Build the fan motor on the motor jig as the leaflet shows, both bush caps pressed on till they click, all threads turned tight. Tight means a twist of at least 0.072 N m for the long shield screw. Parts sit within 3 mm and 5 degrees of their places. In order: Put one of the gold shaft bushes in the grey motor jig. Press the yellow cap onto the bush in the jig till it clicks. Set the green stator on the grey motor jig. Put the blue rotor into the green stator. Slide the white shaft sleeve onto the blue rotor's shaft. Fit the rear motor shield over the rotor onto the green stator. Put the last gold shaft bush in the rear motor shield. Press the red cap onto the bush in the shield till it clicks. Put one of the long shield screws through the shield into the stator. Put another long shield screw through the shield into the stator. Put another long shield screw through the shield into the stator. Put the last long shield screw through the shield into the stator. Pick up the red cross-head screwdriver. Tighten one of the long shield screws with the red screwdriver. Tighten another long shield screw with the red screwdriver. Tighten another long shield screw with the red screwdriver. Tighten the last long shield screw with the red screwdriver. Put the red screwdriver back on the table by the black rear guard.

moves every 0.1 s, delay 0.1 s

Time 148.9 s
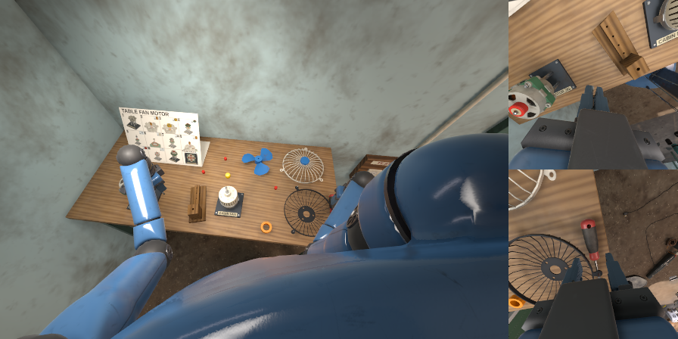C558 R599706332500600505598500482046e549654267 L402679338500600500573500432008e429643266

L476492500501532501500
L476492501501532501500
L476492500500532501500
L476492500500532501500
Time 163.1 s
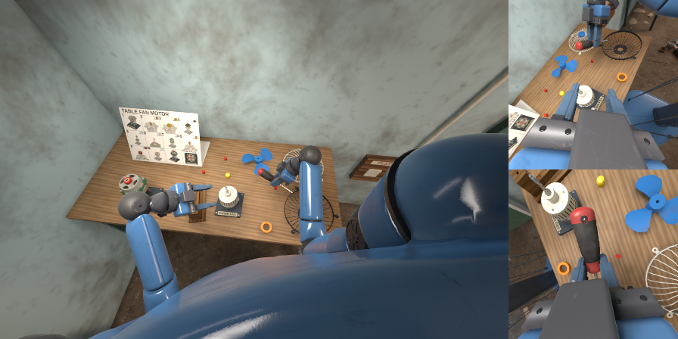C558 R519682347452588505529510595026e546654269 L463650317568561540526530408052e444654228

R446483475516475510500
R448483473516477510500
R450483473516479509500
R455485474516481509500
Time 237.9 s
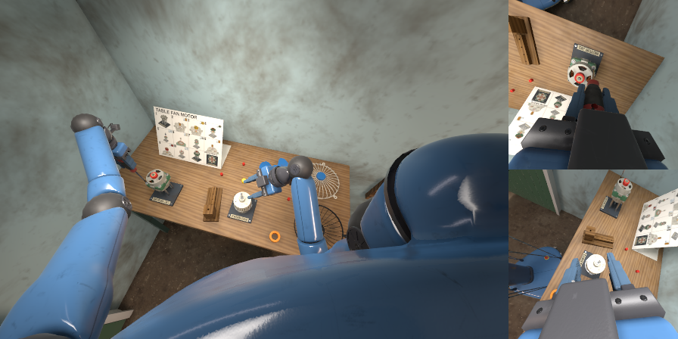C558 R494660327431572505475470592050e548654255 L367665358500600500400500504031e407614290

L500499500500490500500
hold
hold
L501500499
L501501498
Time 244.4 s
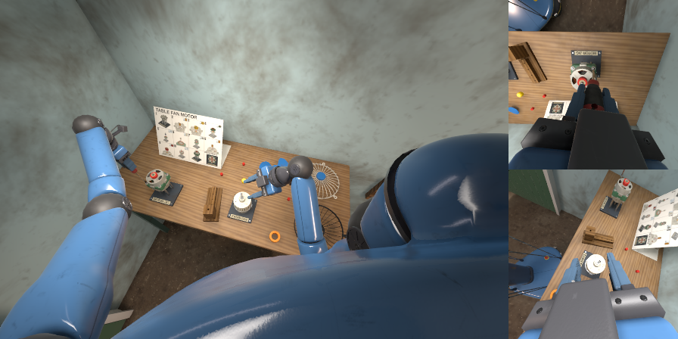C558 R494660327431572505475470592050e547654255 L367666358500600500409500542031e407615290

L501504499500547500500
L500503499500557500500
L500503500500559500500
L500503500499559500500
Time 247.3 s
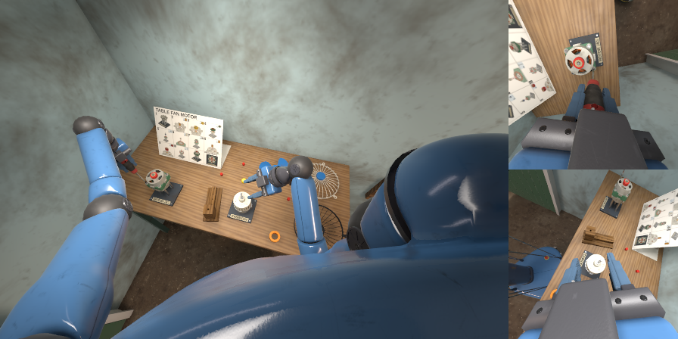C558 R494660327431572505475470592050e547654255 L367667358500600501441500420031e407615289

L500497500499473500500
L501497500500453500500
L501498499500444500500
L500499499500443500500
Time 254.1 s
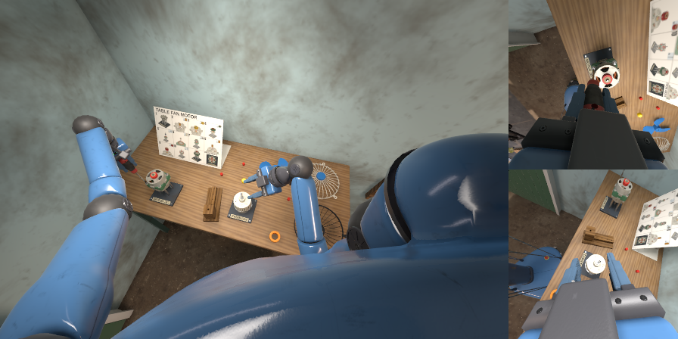C558 R494660327431572505475470592050e548654255 L367667358500600500556500583031e407615289

L500499500500442500500
L500499500500442500500
L500499500500442500500
L500499500500442500500
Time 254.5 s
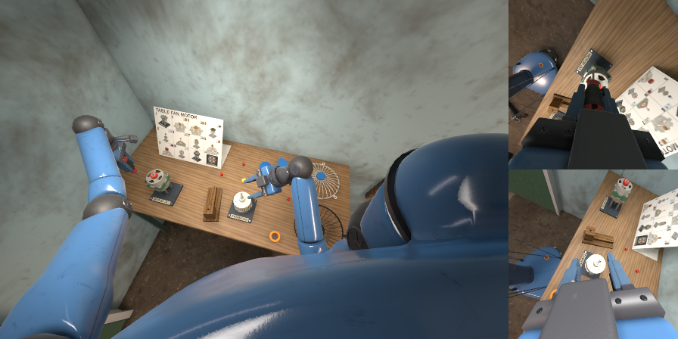C558 R494660327431572505475470592050e547654255 L367666358500600500482500598031e407615289

L500499500500442500500
L500500500500447500500
L500503499500467500500
L500505499500493501500
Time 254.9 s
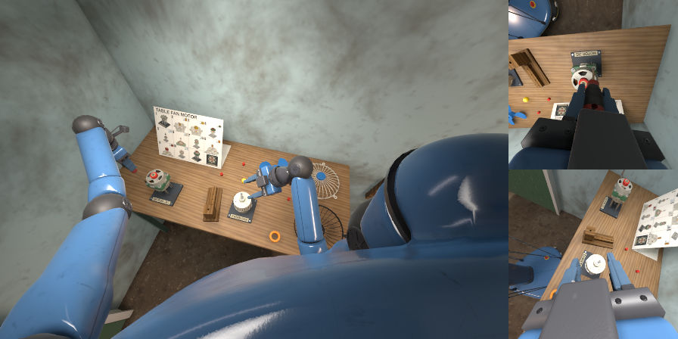C558 R494660327431572505475470592050e547654255 L367667358500600500411500545031e407615289

L501505499500523500500
L501504499500547500500
L500504500499557500500
L500504500499559500500
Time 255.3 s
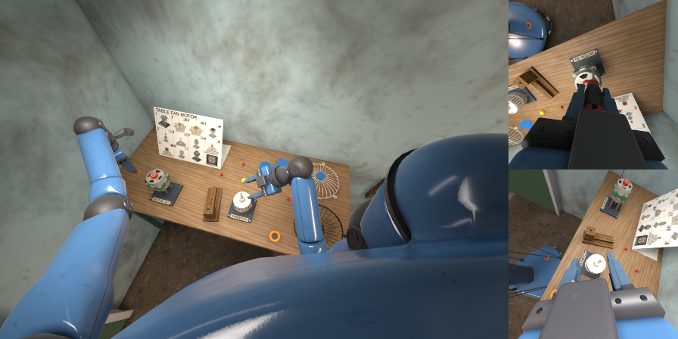C558 R494660327431572505475470592050e547654255 L367667358499600501438499579031e407616289

L500504499499559500500
L500504499500559500500
L500504499500560500500
L500504499499560500500
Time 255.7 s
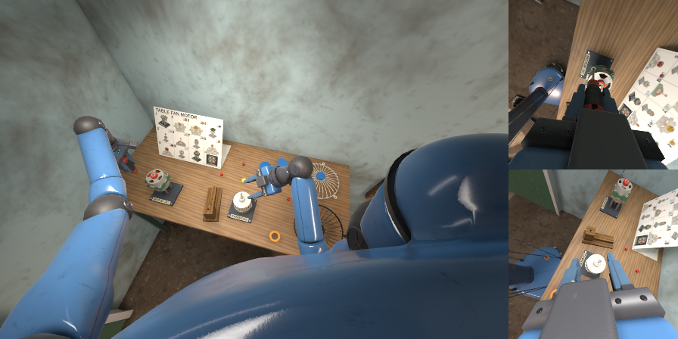C558 R494660327431572505475470592050e547654255 L367667358500600500523500597031e407616289

L500504500499559500500
L500504499499559500500
L500504499500560500500
L500504499500560500500
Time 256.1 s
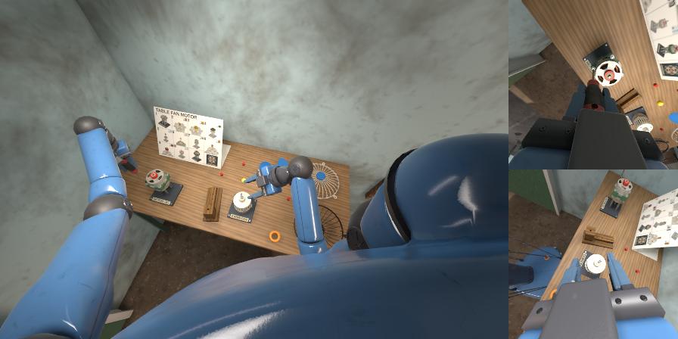C558 R494660327431572505475470592050e547654255 L367667358500600500590500543031e407615289

L500504500499559500500
L500504500499559500500
L500504500500559500500
L500504499500560500500
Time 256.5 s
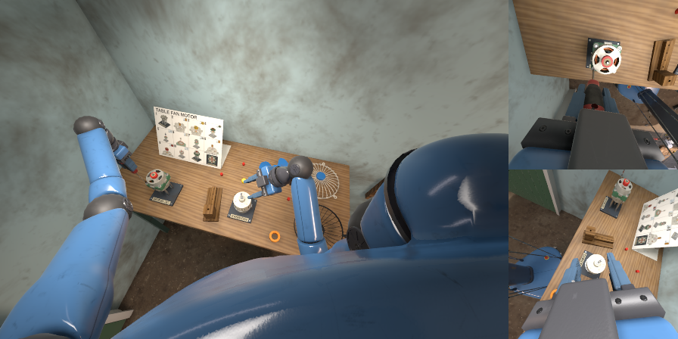C558 R494660327431572505475470592050e547654255 L367667358500600500590500457031e407615290

L500504500500560500500
L500504500500559500500
L500504500500559500500
L500504500500560500500
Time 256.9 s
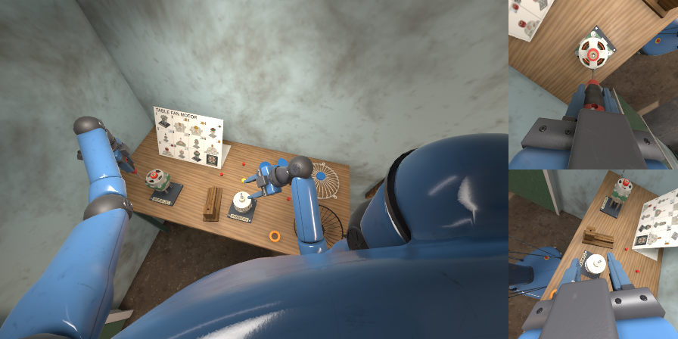C558 R494660327431572505475470592050e547654255 L367667358500600500522500403031e407615289

L500505500499560500500
L500505500499556500500
L500504500500534500500
L500504499500512499500
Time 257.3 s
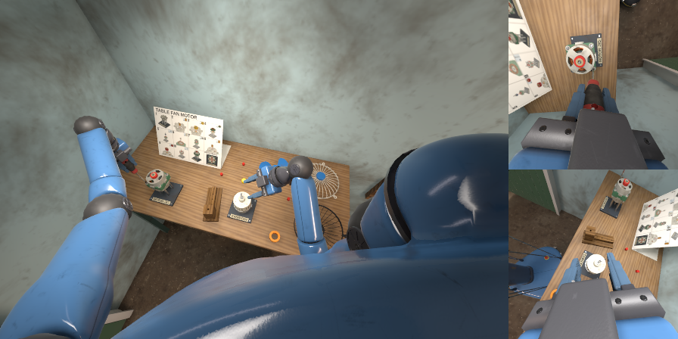C558 R494660327431572505475470592050e547654255 L367667358499600500444500417031e407615290

hold
hold
L500501500500498500500
L500498500500493500500
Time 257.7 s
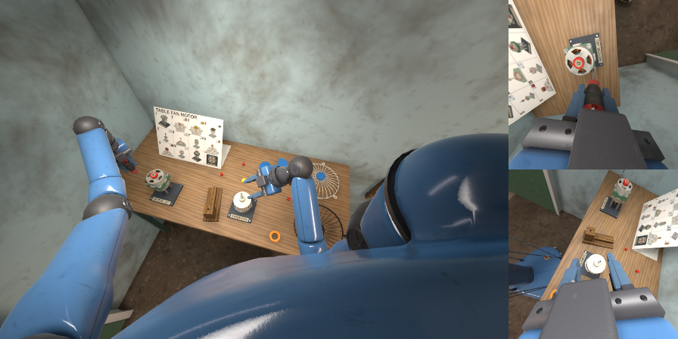C558 R494660327431572505475470592050e547654255 L367667358500600500441500420031e407615289

L500497500500473500500
L500498500500453500500
L501499499500444500500
L501499499500443500500
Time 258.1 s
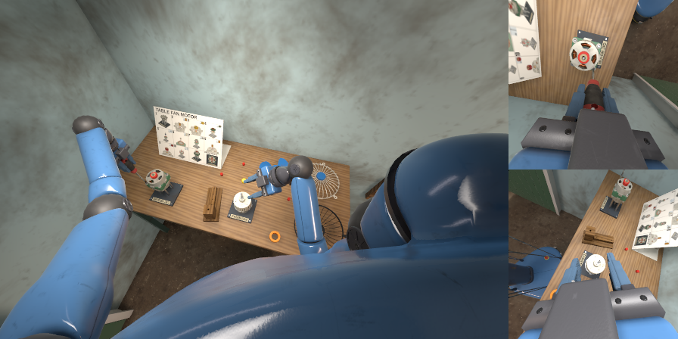C558 R494660327431573505475470592050e548654254 L367667358500600500477500403031e407615289

L501499499500442500500
L500499500500442500500
L500500500500442500500
L500500500500442500500
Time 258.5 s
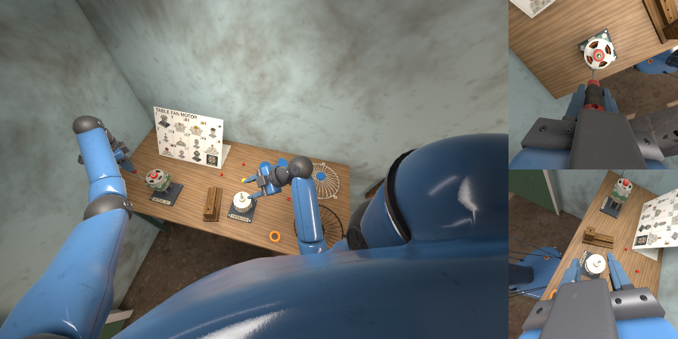C558 R494660327431572505475470592050e547654255 L367667358500600500569500428031e407615289

L500500500500443500500
L501499500500443500500
L501499499500442500500
L500499499500442500500
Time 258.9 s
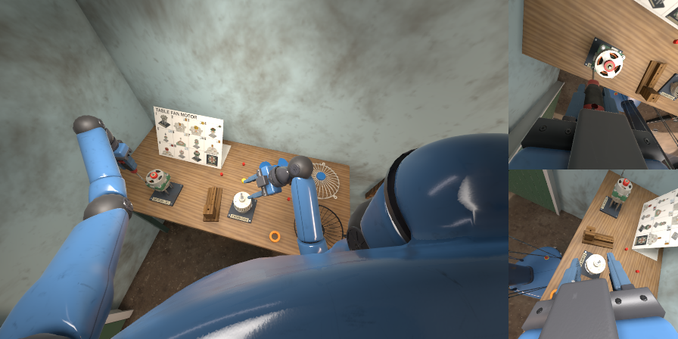C558 R494660327431572505475470592050e547654255 L367667358500600500600500508031e407615289

L500499500500442500500
L500500500500442500500
L500500500501442500500
L500499500501443500500
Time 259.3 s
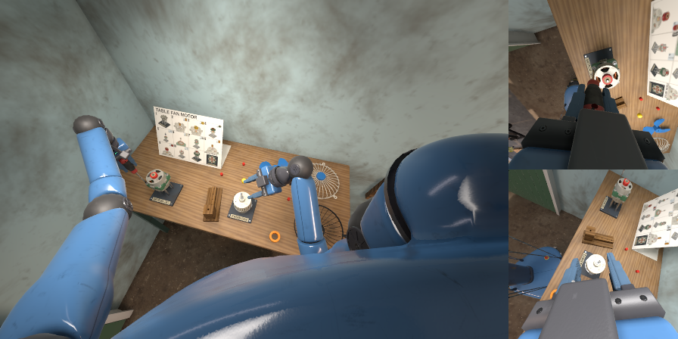C558 R494660327431572505475470592050e547654255 L367667358500600500565500576031e407615289

L500499500500443500500
L500499500500442500500
L500499500500442500500
L500499500500442500500
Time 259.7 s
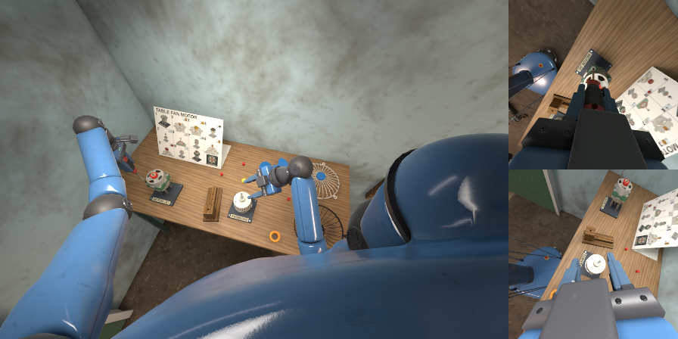C558 R494660327431572505475470592050e547654255 L367667358500600500471500596031e407615289

L500500500500442500500
L500500500500446500500
L500502499500467500500
L500505499500493500500
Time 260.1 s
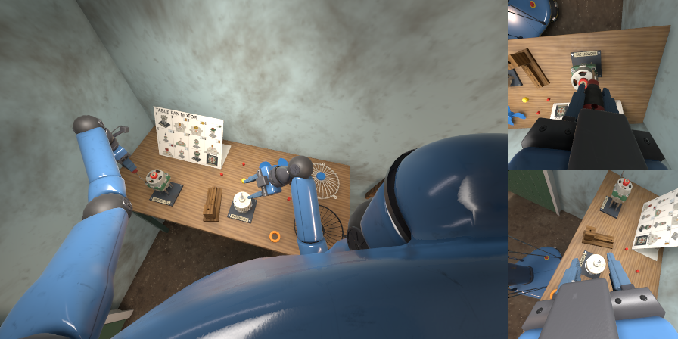C558 R494660327431572505475470592050e547654255 L367667358500600500411500545031e407615289

L501505499500523500500
L501506499500547500500
L500505500499557500500
L500505500499559500500
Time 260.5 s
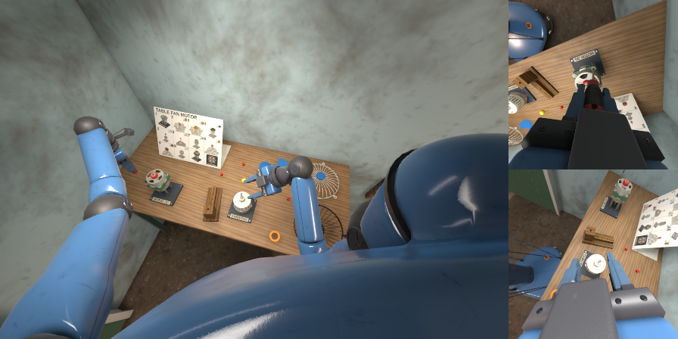C558 R494660328431572505475470592050e547654255 L367667358500600500438499578031e407615290

L500505500499560500500
L500505499500560500500
L500505499500559500500
L500505500500559500500
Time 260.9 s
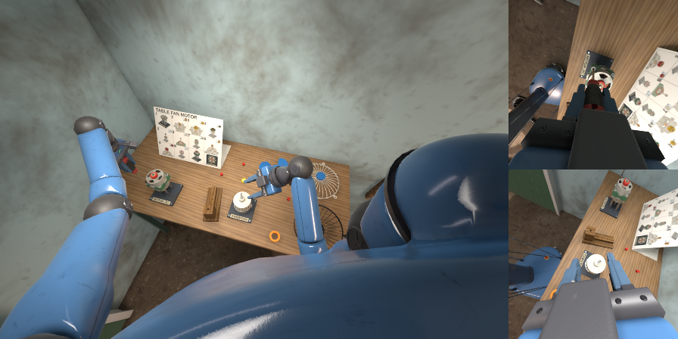C558 R494660327431572505475470592050e547654255 L367667358500600500523500597031e407615290

L500505500499559500500
L500505500499559500500
L500505500499560500500
L500505500500560500500
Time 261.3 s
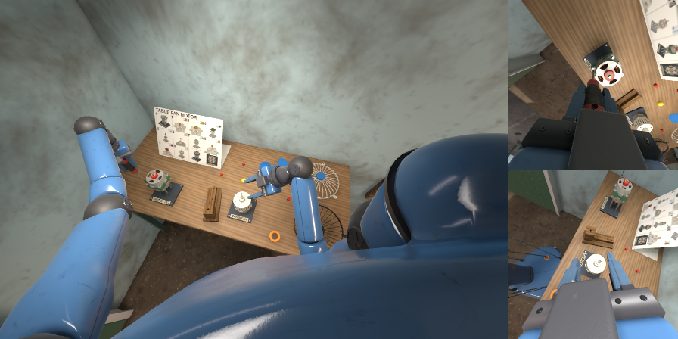C558 R494660327431572505475470592050e547654255 L367667358499600500590500543031e407615290

L500505499500559499500
L500505499500559499500
L500505500500559500500
L500505500499559500500
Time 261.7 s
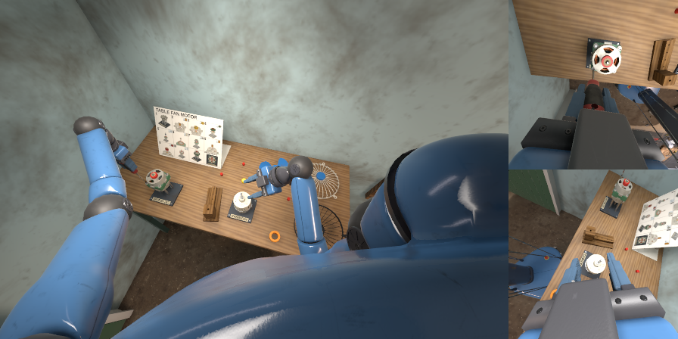C558 R494660327431572505475470592050e547654255 L367667358500600500590500456031e407615290

L500505500499559500500
L500505500500559500500
L500505499500560500500
L500505500500560499500
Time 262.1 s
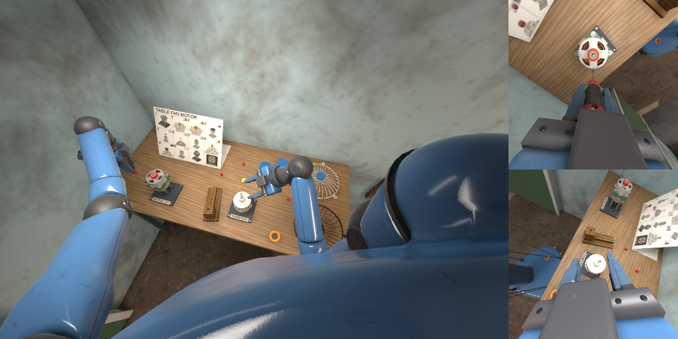C558 R494660327431572505475470592050e547654255 L367667358499600500522500403031e407615290

L500505500500559499500
L500505500500555500500
L500505500500535500500
hold
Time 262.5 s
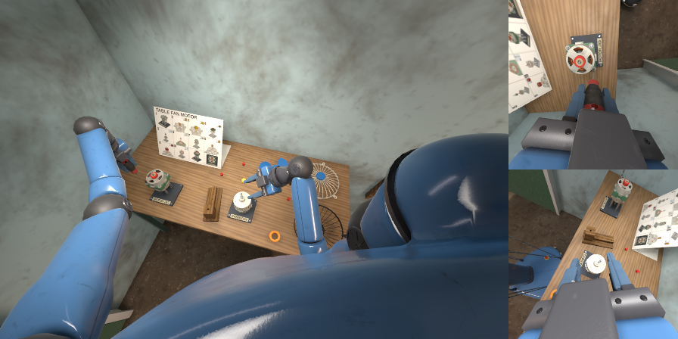C558 R494660327431572505475470592050e547654255 L367667358500600500444500417031e407615290

L500505500500503500500
hold
hold
L500501500500498499500
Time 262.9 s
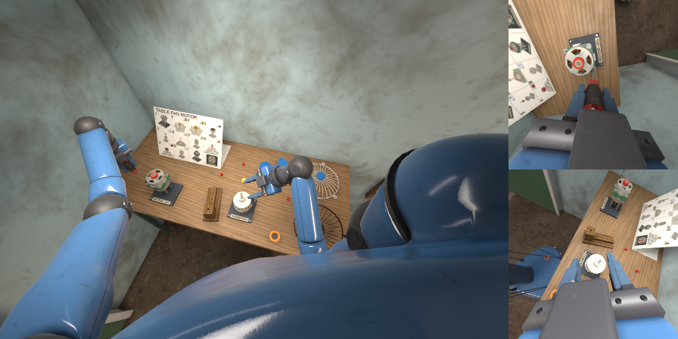C558 R494660327431572505475470592050e547654255 L367667358500600500440500420031e407615290

L500499499500492500500
L500498500500473500500
L500498500500453500500
L501498499500444500500
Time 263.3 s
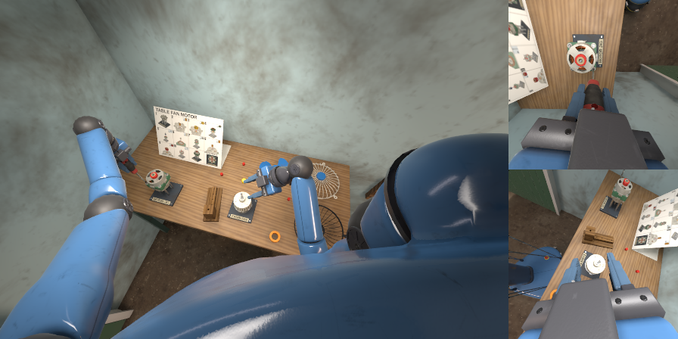C558 R494660327431573505475470592050e548654254 L367667358500600500467500406031e408616289

L501498499500442500500
L500499499500442500500
L500500500500443500500
L500500500500443500500
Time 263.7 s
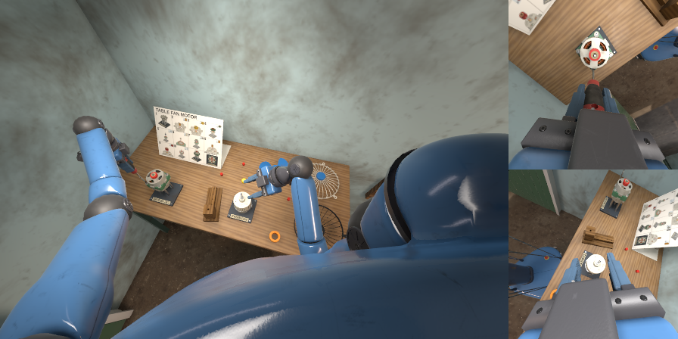C558 R494660327431572505475470592050e547654255 L367667358500600500552500414031e407616289

L500499500500442500500
L501499500500442500500
L501499499500442500500
L500499499500442500500
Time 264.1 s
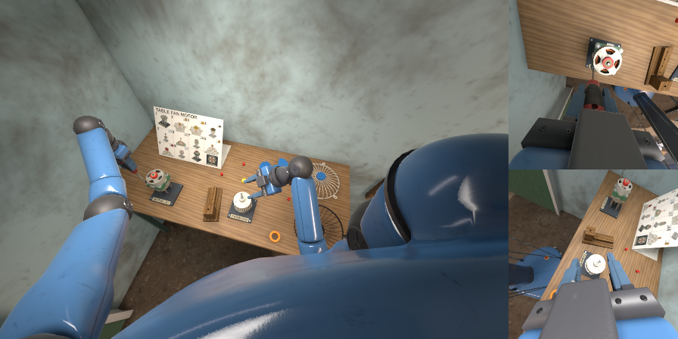C558 R494660327431573505475470592050e548654254 L367667358500600500597500475031e408615289

L500500500500442500500
L500500500500442500500
L500500500500443500500
L500499500500443500500
